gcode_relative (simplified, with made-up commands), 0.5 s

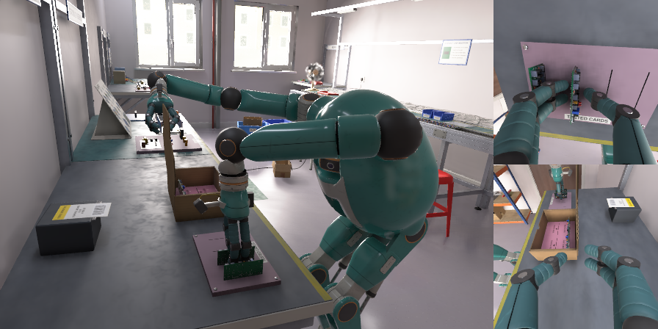R 656 -200 194, 0 82 -57, 100 0 1, 26, tips 0 -22 145, 12 21 146, -12 21 146. L 566 342 32, -1 9 -100, 0 -100 -9, 22, tips 0 21 145, 12 -19 146, -12 -19 146. Base. Camera 758 954 440, -31 -90 -31, -95 32 4

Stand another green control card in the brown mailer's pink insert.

T1 G91 G1 X0.0 Y0.0 Z0.0 A0.0 B0.0 C0.0 S25.9
T2 G91 G1 X-0.5 Y-0.4 Z0.2 A0.0 B0.0 C0.0 S12.9
T2 M100 (thumb) 0.0 -4.7 0.1
T2 M100 (index) 0.0 3.9 -0.1
T2 M100 (middle) 0.0 4.5 -0.2
